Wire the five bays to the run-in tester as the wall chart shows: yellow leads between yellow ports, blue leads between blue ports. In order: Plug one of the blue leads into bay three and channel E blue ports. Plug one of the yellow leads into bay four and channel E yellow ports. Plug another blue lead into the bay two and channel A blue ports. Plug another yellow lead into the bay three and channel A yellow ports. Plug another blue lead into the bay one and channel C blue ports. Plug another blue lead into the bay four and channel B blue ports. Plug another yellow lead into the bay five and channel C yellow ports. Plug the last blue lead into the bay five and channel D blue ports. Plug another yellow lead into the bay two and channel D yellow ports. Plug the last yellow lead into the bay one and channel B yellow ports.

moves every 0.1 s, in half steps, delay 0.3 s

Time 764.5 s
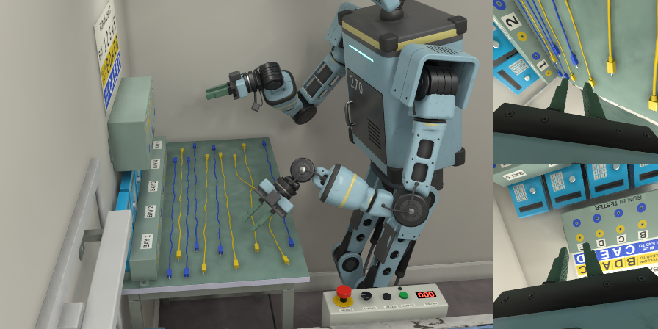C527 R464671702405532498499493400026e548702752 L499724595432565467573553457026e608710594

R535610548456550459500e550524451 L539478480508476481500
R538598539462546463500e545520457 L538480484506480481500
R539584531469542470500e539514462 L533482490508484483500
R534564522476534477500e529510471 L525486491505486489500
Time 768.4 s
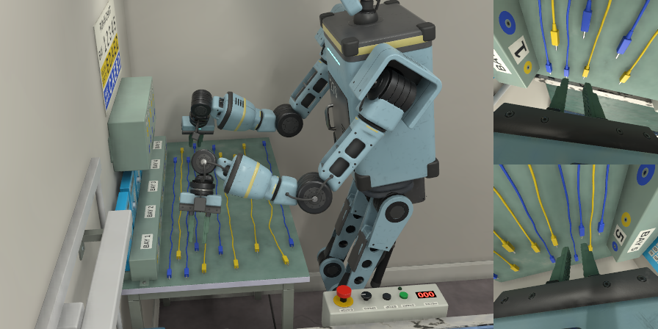C527 R446727733487589543402493483019e525693720 L460728576495589455600507502026e536693595

hold
R500502500
hold
L500500500
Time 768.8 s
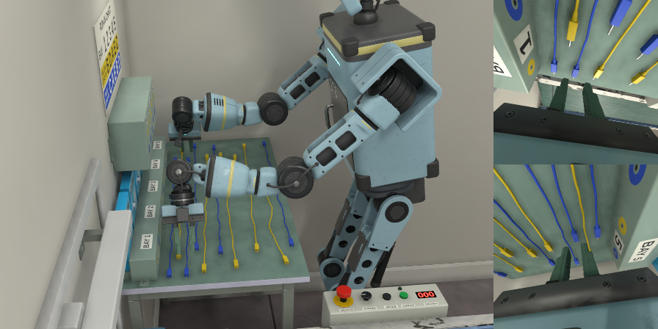C527 R441731733498588547400501494019e518685719 L455731571506589455599499511026e529685595

R500506504 L500506498
R500518510500498500500 L500518492
R501532516 L501532488
R499542518500496500500 L501540486
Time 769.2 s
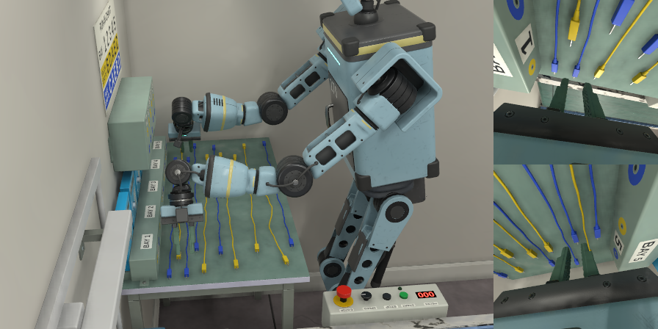C527 R441731733498589546400501493019e518686719 L455731572506589455599499511026e529686595

R499542516 L499542486
R501536512 L500534490502502502500
R500526506 L500524496
R500518502 L502516498500500500500
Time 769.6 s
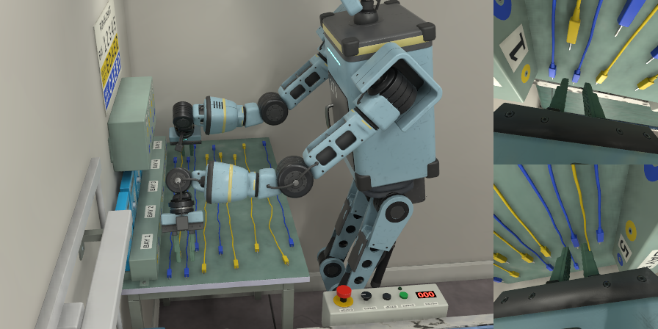C527 R441739737497588547400501491019e519687721 L455738569506589455599499511026e529685595

R498510502 L500510498
hold
hold
R500506502500500500481 L498502500500500500474
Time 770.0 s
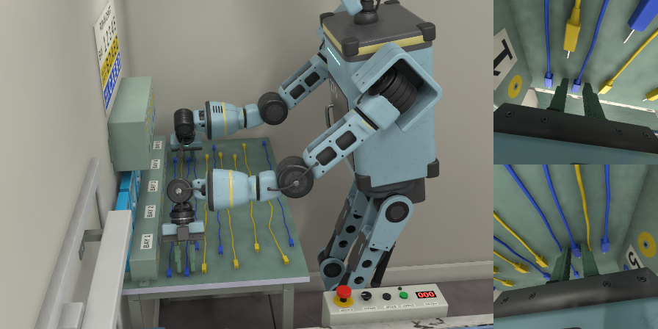C527 R441743738497588546400501491019e519686721 L456743568506589456599499511026e529685595

hold
R500506502
hold
R500504502
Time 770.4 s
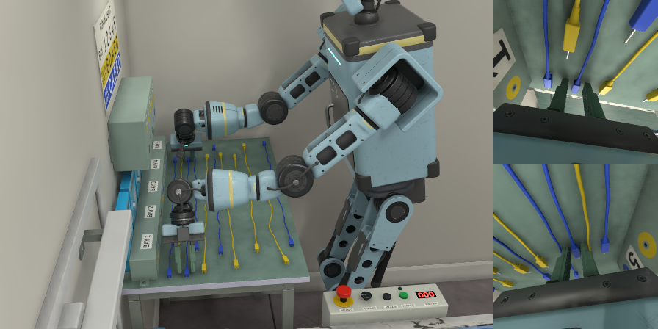C527 R441743738496589546400500491012e519686721 L455743568505589456599500511016e529685595

R502496498500498498500 L500492504
R502482494 L500480510500502500500
R503458484500494502500 L499462522500506504500
R505438478498490506500 L500454534500510504500
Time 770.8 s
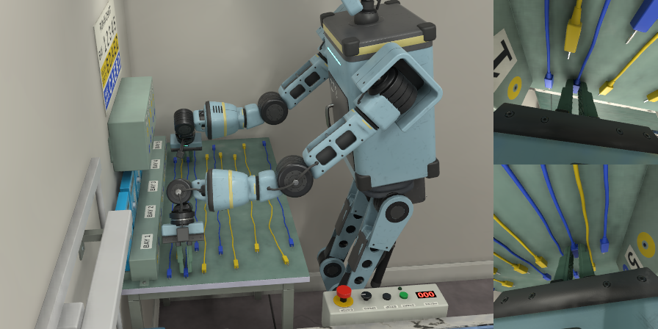C527 R441743738496589546400501491011e519687721 L455743568505589456599499511011e529686595

R513434475496480510500 L503460558502520508500e528528507
R517430475497468512500e547542510 L504470580503532512500
R521428473497458514500e549544518 L507478600505542514500
R521422471495452516500 L505480612505546514500
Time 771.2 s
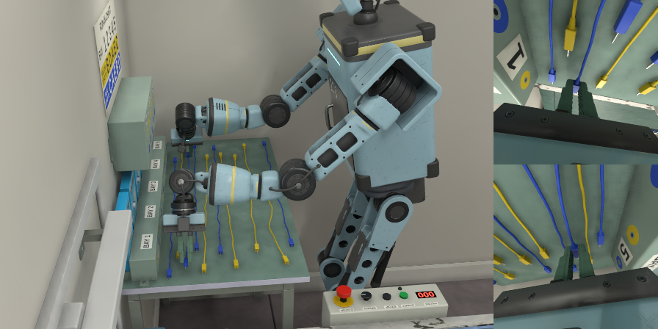C527 R442733734491589545401498484011e524692720 L455735574500590456600502504011e533690596

R521420471495450516500 L506480618505548514500
R518420467497448516500 L506480618505550514500
R510422461497448514500 L506482620507550512500
R502424456496448510500 L504482620506550510500e517512517
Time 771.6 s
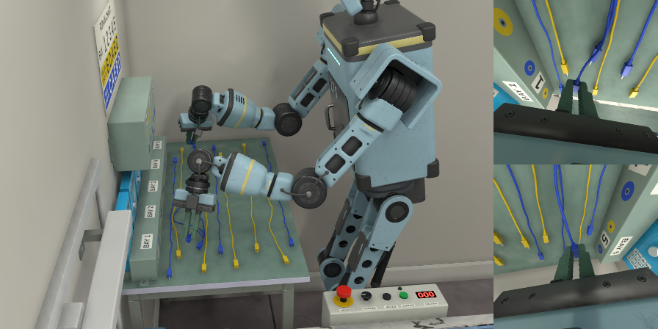C527 R446717728467588535413486454011e534700724 L457730596477590462595513473011e543699601

R496424452496446508500 L494490620504552510500
R493424448496446508500 L484502619506552508500
R491422448498446506500e462472510 L476506621506552506500
R491422448498446502500 L472510620506552506500
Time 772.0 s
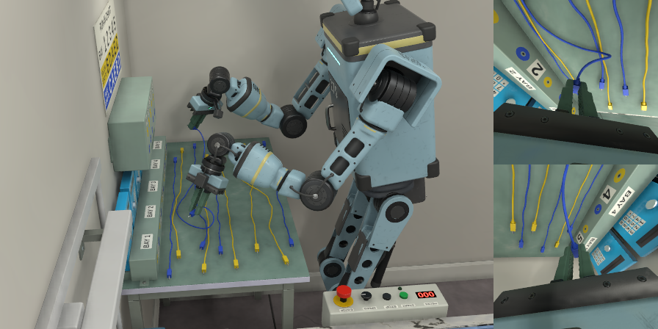C527 R448700718449584515439477424011e534700727 L458725623457588479576523440011e548702605

R483436449498450498500 L470514620508552506500
R471456449500454496500 L470516616508552504500
R462474454502458494500 L465520598506548504500
R454490458502464494500 L458528576506542504500
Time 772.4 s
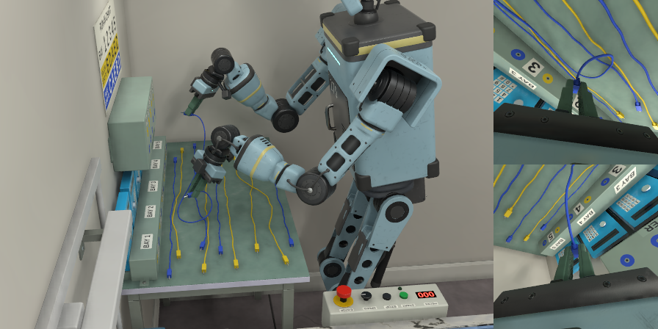C527 R446683707445583492475474407011e524693727 L453727649449586501546529416011e544699612

R458498468502472494500 L462528548506532502500
R471500477500480496500 L471522523504520500500
R485500489500490498500 L482514507502510500500
hold
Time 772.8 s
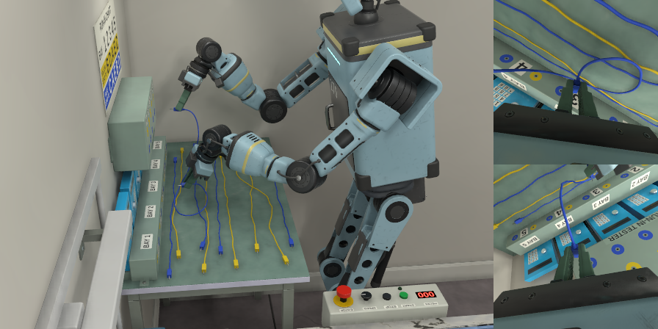C527 R437678697454586478502476403011e515683726 L445732670451584523515534407011e537693618

R500498500
L500500498500500500500
hold
hold
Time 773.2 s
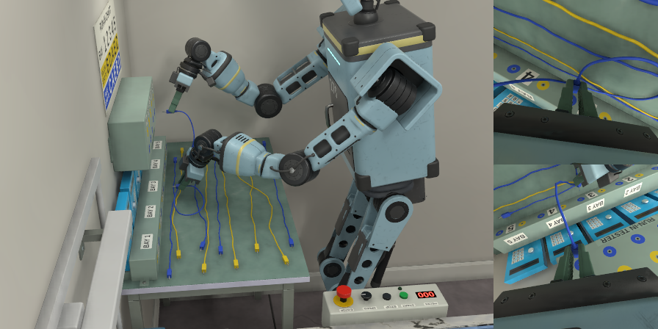C527 R434678695457587475508476403011e514681725 L442734671452584527508535407011e535691618

R494502500 L492502500
R484502501500498502500 L482502499
R478500501 L476502499500498502500
R476500499 L476502499
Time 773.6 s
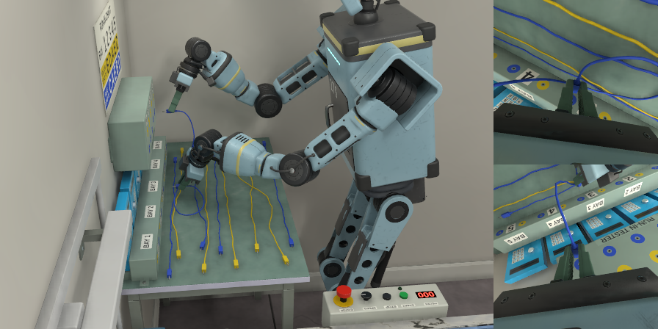C527 R434678695457587475508476403011e514681725 L441734671452584527508535407011e534690618

R480502499 L480502499
R482500497 L480498499
R486500499 L484500499
R488500499 L486500499
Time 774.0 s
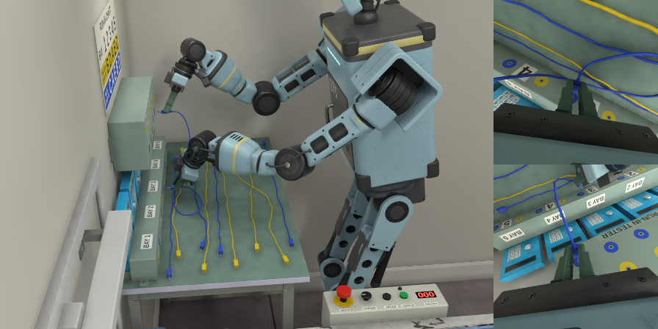C527 R429678695456586475509476403011e512678725 L436735671451583527509535407011e531686620

hold
R494500500 L494502500
hold
R494502500500500502500
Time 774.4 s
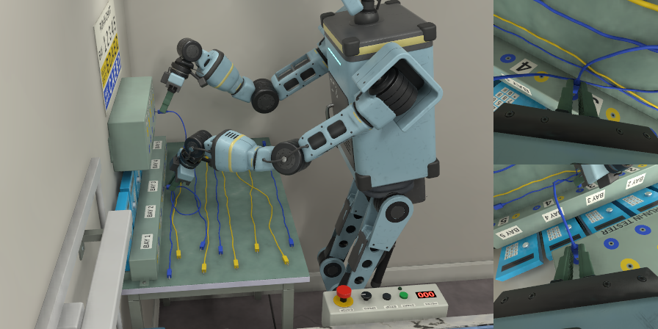C527 R427678695456586475509476403011e511676725 L434735671452583527509535407011e529684622

hold
hold
R490500498 L492502500
R484500499 L484502499
R480502499 L480502499
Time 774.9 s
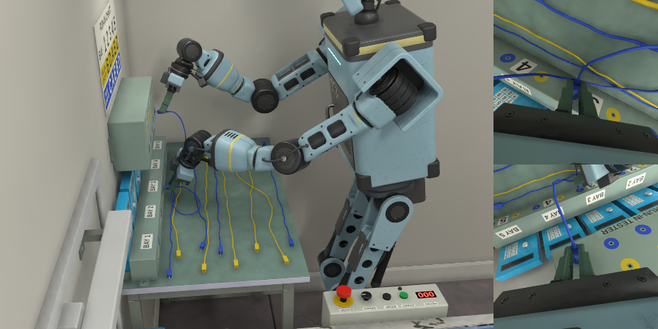C527 R427678695456586475510477403011e511677725 L434735671452583527509535407011e529684622

R478502497 L480502499
R478502497 L480502499
hold
hold
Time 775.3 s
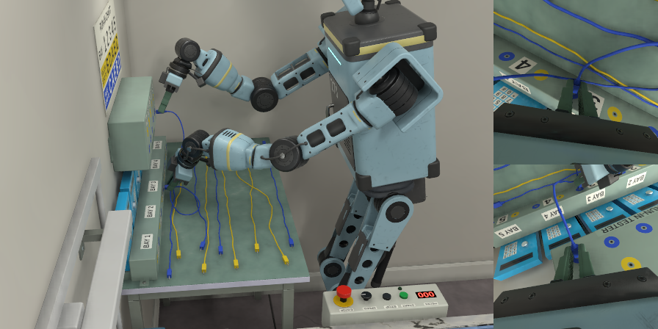C527 R426678695457587475509477403011e509674725 L432734671452584527509535407011e526680623

R486502499
hold
R492502498 L494502500
R498502500 L500502500
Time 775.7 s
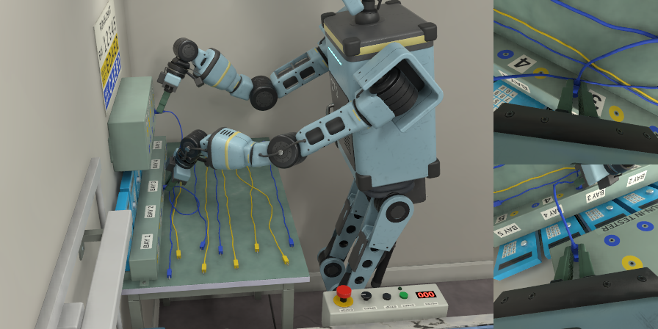C527 R425678695457587475509477403011e509674725 L431734671452584527509535407011e526680623

R500502500 L502502502
hold
R500502500
hold
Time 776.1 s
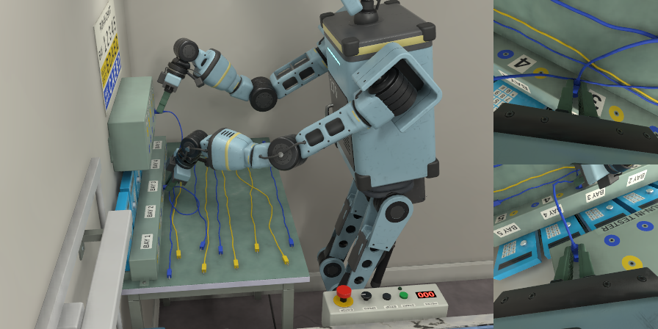C527 R425678695456586475509477403011e510675725 L431734671451583527509535407011e527681622

R500500500500500500515 L502502500502502500515
hold
L500500500500500500500
hold
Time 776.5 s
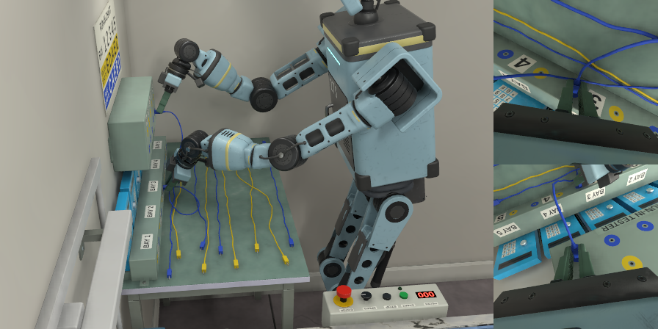C527 R425678695456586475509477403015e510675725 L431735671451583527508535407016e527682622

hold
R508496502 L508494498
R518488505500502500500 L518486495500498500500
R537482520500512504500 L533470488498490498500e523534475
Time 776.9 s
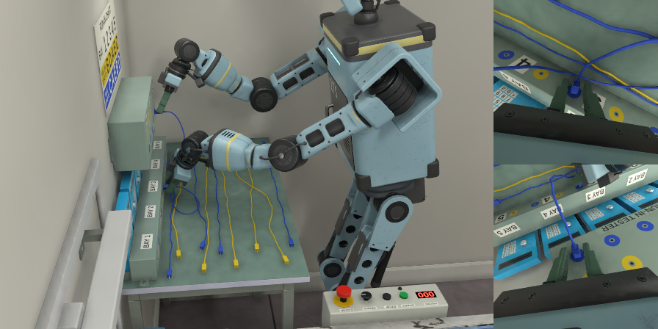C527 R425678695456586475509477403026e510675725 L431735671451583527508535407026e527682622

R558482535500524508500 L549450478496478496500
R571494551500538508500 L560444463496464494500
R573512563500548508500 L563448447494452492500
R553540569502554502500 L556468425491444488500
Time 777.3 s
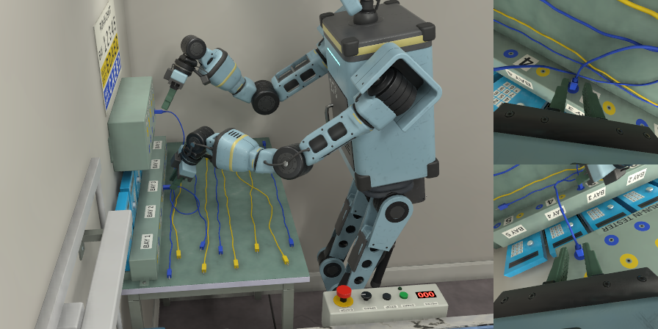C527 R433675699451585479501477403026e514681726 L438728668450584522516534407026e532689618

R527564571506556494500 L545490406491442488500
R510582572508556490500 L541504396491444488500
R506588572508556490500 L541508392492444490500
R504590574506556490500 L537508390492442490500e513512475
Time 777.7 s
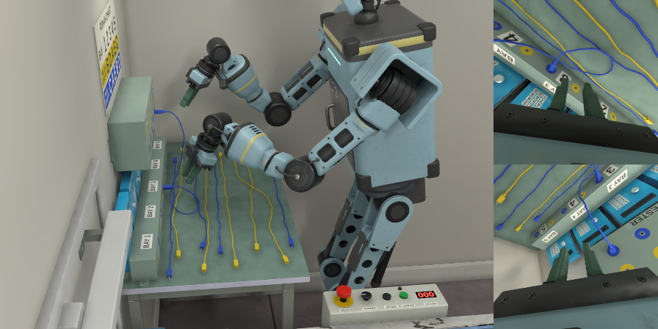C527 R444682713445584501465478409026e524693730 L451720652452588499553527420026e539696615

R500590574504556492500 L533510392491442488500e505506476
R488588575502556492500 L513516393491444488500e491494482
R474590573502556492500 L489522392492444490500
R463584568502554494500 L471524395492444490500
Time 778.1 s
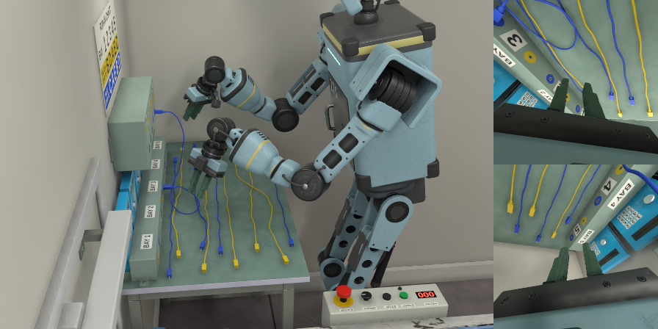C527 R445702730457587526429485431026e530698731 L459722629465590476583518447026e542699610

R461582564502552494500 L465526402494448490500
R463570556502548494500 L466522410494452492500
R468558546502542492500 L470520419494456492500
R478540533502530492500 L477516441496468494500
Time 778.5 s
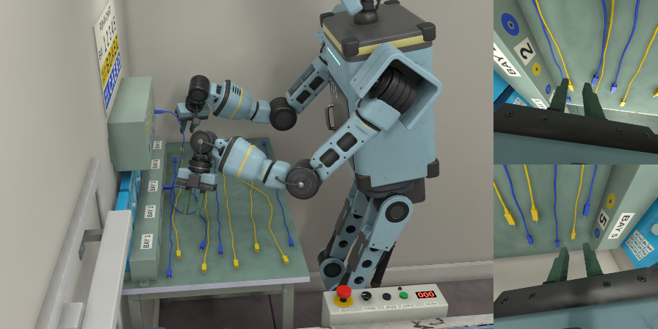C527 R438721745476588541406490466026e525694730 L454727606485591460598509485026e535692608

R483526521500520494500 L484510461498478496500
R490514510500512498500 L493504478498488498500
R496504504 L498500492
hold
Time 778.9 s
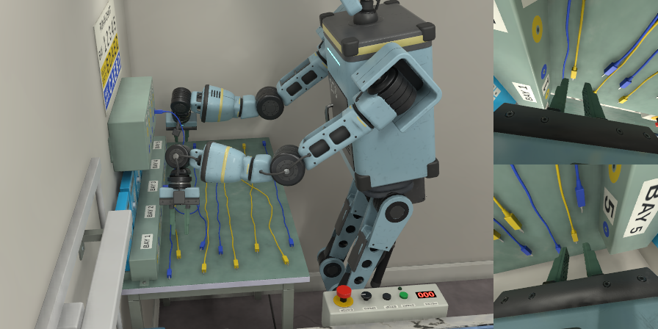C527 R433731754492589546401496490026e515682730 L449731593501590456599504511026e524681607

hold
R500512504 L500514496500498500500
R501526512500498500500 L500528492500494500500
R501538516 L502536492500492500500
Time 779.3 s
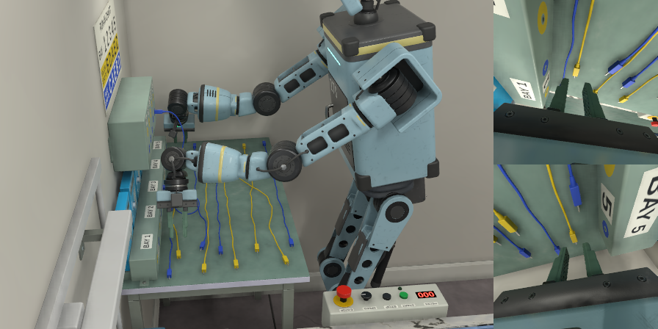C527 R433731754493588546400496492026e514681730 L448731592502589455599504513026e524680606

R501540516500498500500 L502538492500494500500
R501536512 L502536492
R498528506 L502528494
R498520504 L500520496
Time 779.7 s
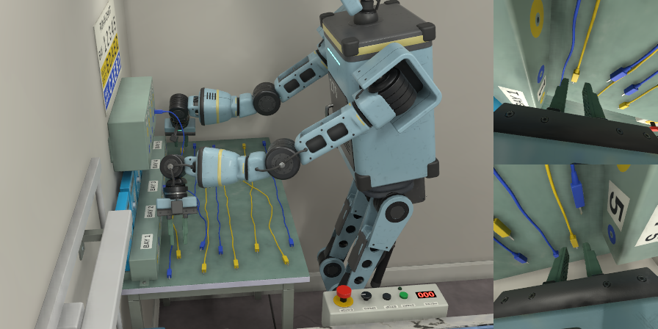C527 R433739757493588546400497491026e514681731 L449738590505589455598504517026e522677607

R500514502 L500514498
hold
R500504500
hold
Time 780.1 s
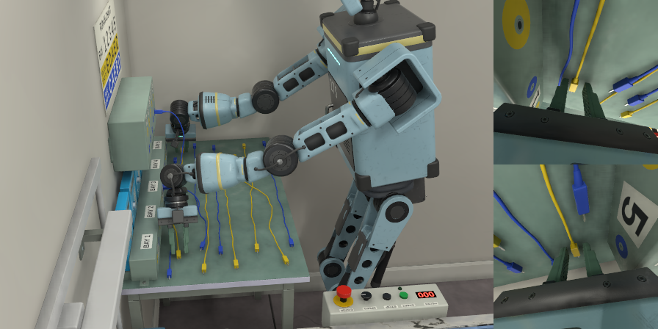C527 R433743758493588546400496491026e513680732 L449743589505589455598504518026e521675607

hold
R500504500498498500474 L500502500500498500474
hold
hold
hold
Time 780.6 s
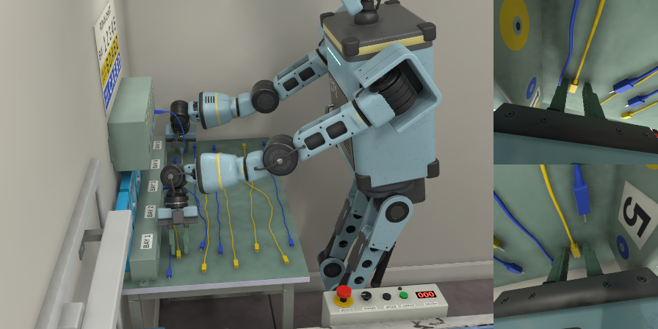C527 R433743758493588546400496491026e513680732 L449743589505589455598504518023e521675607

R498498498 L498496502500502502500
R502490496 L502484506500504502500
R508476492500498502500 L507470512500506504500
R513464489500494502500 L513460517502512506500
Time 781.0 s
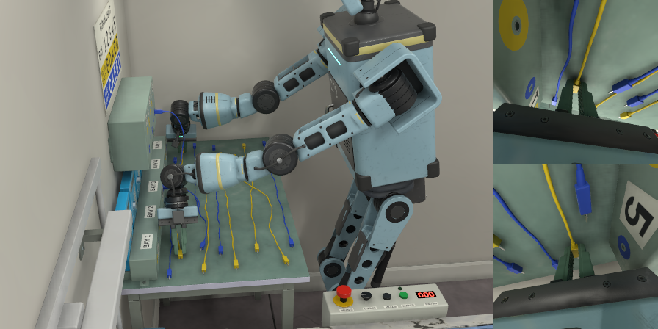C527 R433743758493589546401497490011e513681732 L449743589505589455598504518011e521676607

R517462487500490502500 L521462519502520508500
R521464489500482504500 L525474515503528512500e561564475
R524470491498476506500 L527486513505536514500
R528472495496468508500e557550525 L531490513505544516500
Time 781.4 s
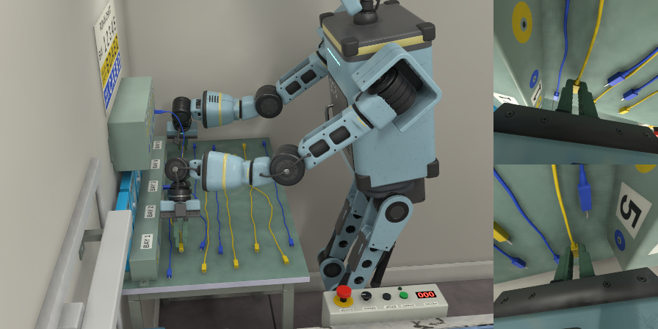C527 R435738756490589545401495487011e519687732 L451736592498590456599508511011e530688605

R530472497496460510500 L533490514505548520500
R532476496497454512500 L535492514505552520500
R530476495499454512500 L535490514505552520500
R530474495499454512500 L533490520503550520500
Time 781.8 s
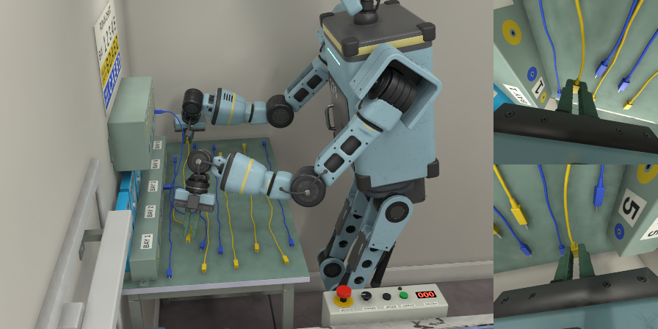C527 R440730754475588540407489466011e531698736 L457733595475590463596520482011e547701597

R530474495499456512500 L532490532501546518500e568518455
R530472493499456512500 L529486563501536514500e543512482
R529468489499456512500 L523484593498526510500e521510517
R525452479497460512500 L520482615496520508500e508510540
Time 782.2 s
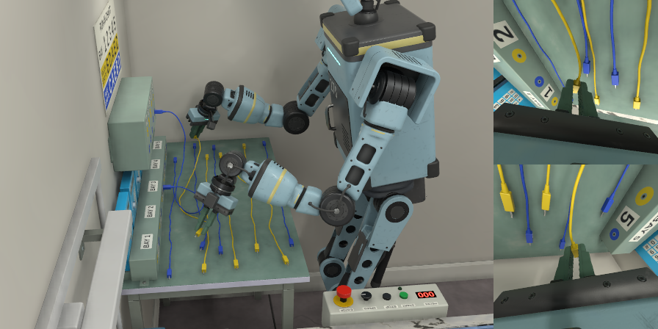C527 R447725752456586526426481436011e545706744 L465730599450584480578534448011e564708587

R520434465496464510500 L518480623496518510500e504510548
R520420451496468508500 L518480623499518516500e506510548
R517412445496472508500 L518480623499520520500e510508546
R513410443496472506500 L512480626503522522500e510506542
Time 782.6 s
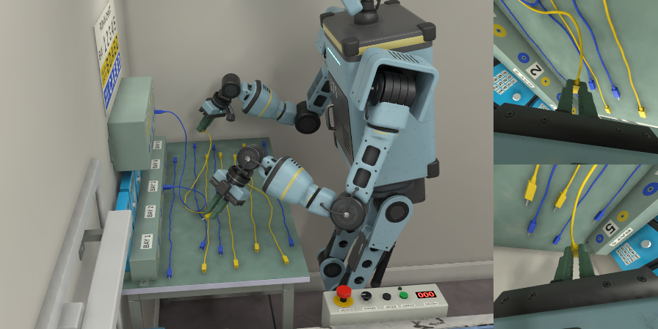C527 R453715748442581509451474417011e552707751 L470726621440580490563539433011e567710594

R509412441498474504500 L504480628505526524500e506502538
R497418434500474502500 L490484631511532525500e495500530
R484422427500474502500 L478484631515536525500e481494525
R476428425500476500500 L470488628517542517500e463488518
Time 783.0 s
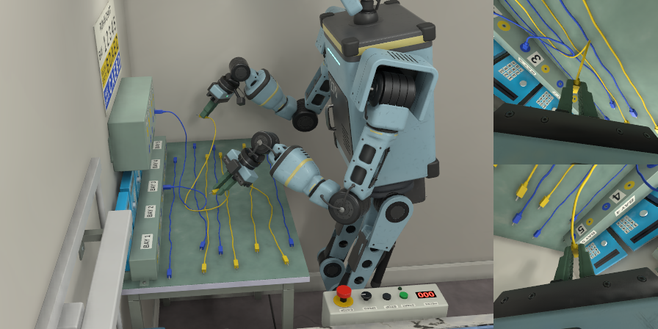C527 R457696736438578494472470409011e546704751 L474721648428570501546548425011e569711603

R470428423500478500500 L462488622516546509500e443478513
R468432421500478500500 L441500595512544499500e416464506
R468434423502478500500 L419508560506538490500e396448501
R465448430504480496500 L413524528497526482500e396440505
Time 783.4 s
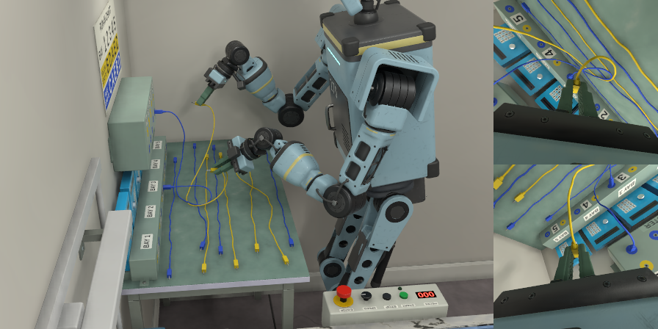C527 R453679721439577483490471405011e530696745 L469718677422556529516561422011e561709608

R459464438504482492500 L418540510489518477500e407436521
R456480450505486488500 L430552503485510475500e422436536
R454490460507488486500 L440556501483504477500
R462498470505492488500 L456548498483502481500
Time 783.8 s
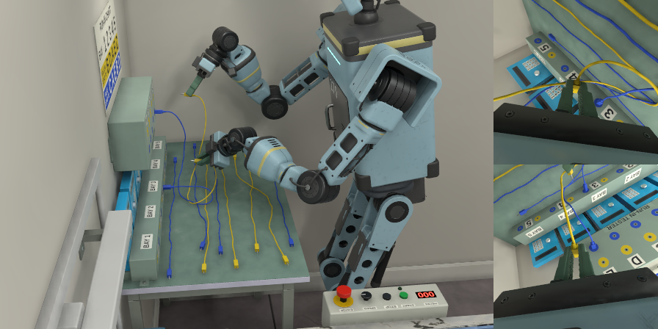C527 R446667704445579475504473404011e516684737 L452722689437562546502561421011e540697611

R475500479504494492500 L468534498487502485500
R488500491 L484516497
L496504498
hold
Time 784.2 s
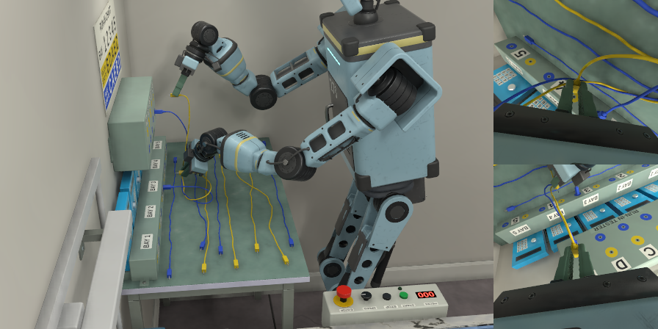C527 R437665696455586475509476403011e509674732 L441733690449576541507551414011e529684622

hold
hold
Le494494496
Le487488489
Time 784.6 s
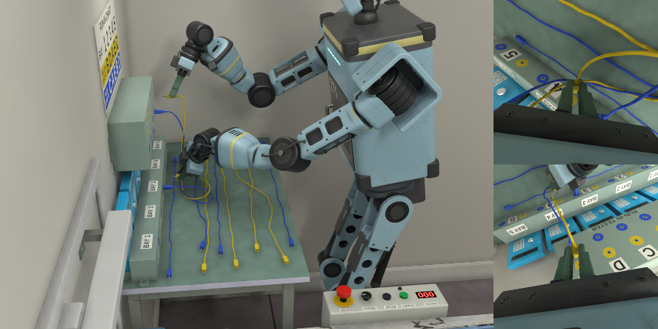C527 R436665696456586475510477403011e508673732 L440734690451577540508549413011e528683622

Le483484485
L500502500e485486487
L498498500e485486487
R494500500 L496500500e486484493
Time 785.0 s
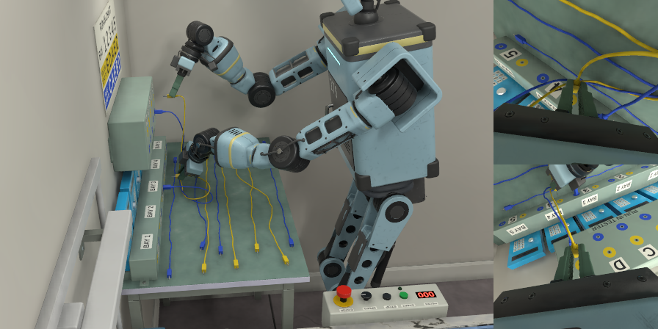C527 R436665696456586475510477403011e509673732 L439734689451578539508549413011e526681620

R484498499 L488500499e486480505
R478498497 L480500497e489478515
R474500497 L480500499e491480520
R476500497 L480500499e493482524
